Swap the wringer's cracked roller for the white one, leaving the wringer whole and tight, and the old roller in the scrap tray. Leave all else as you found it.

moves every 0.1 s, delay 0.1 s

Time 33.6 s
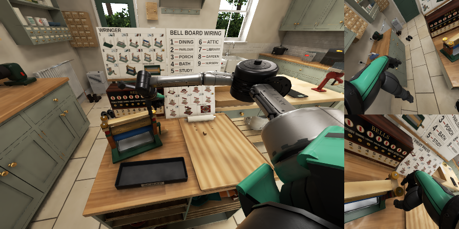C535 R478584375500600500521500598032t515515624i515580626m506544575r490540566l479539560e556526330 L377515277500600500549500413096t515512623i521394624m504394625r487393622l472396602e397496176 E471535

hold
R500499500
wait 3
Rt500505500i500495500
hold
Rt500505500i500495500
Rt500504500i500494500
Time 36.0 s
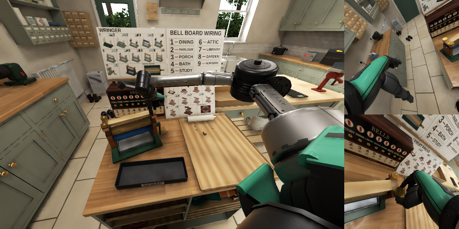C535 R478584375500600500521500598013t515526624i515564625m506544568r490540560l479540555e556526330 L377515277500600500549500413096t515512623i521394624m504394625r487393622l472396602e397496176 E471535

R500499500500496500500m500500497r500501497l500501498
R500498500500489500500
R500496499500484500500m500500497l500501498
R501494500500484500500
R501495500500488500500m500501498r500501499
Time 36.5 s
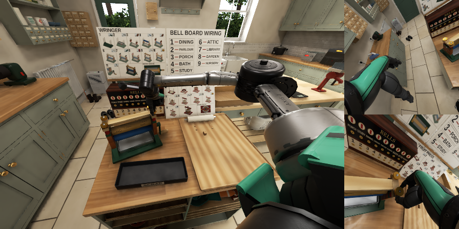C535 R478583375500600500502500600013t515527624i515564625m506544564r490541557l478541552e560526330 L377515277500600500549500413096t515512623i521394624m504394625r487393622l472396602e396496176 E471535

R500497500
hold
Rr499501499l500501499
hold
R501493499
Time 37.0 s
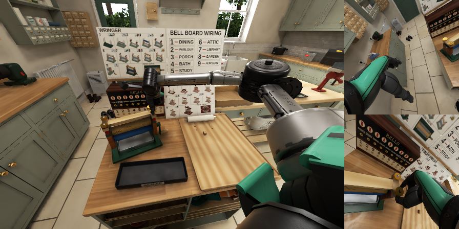C535 R478582375500600500497500600013t515527624i515564625m506545563r490542556l478542551e562526329 L377515277500600500549500413096t515512623i521394624m504394625r487393622l472396602e397496176 E471535

R501482499
R502477500
R506481503500501500500
R514488507500503500500
R522495511500505500500
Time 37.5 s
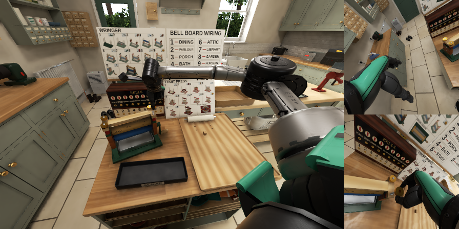C535 R481574376500600500499500600013t515527624i515564625m506545563r490542556l478542551e564523329 L377515277500600500549500413096t515512623i521394624m504394625r487393622l472396602e397496176 E471535

R529503512500507500500
R535511512500509500500
R536520508500510500500
R535528502500512500500e520509494
R533535498500512500500e518509494
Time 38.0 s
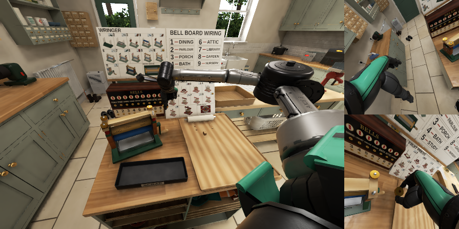C535 R498581381500600500515500599013t515527624i515564625m506545563r490542556l478542551e574526326 L377515277500600500549500413096t515512623i521394624m504394625r487393622l472396602e396496176 E471535

R533539496500512500500
R534540496500512500500
R534540497500512500500
R534540497500512499500
R534540496500512499500
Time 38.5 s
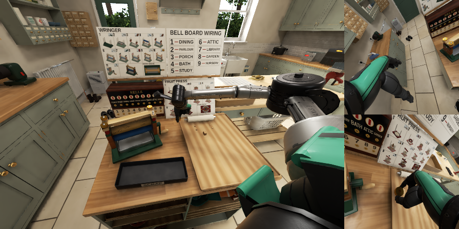C535 R515602379500600500537500593013t515527624i515564625m506545563r490542556l478542551e583533322 L377514277500600500549500413096t515512623i521394624m504394625r487393622l472396602e396496176 E471535

R534540496500512500500
R534540496500512500500
R532540496500512500500
R527539497500510500500
R519537498500507500500e496508502
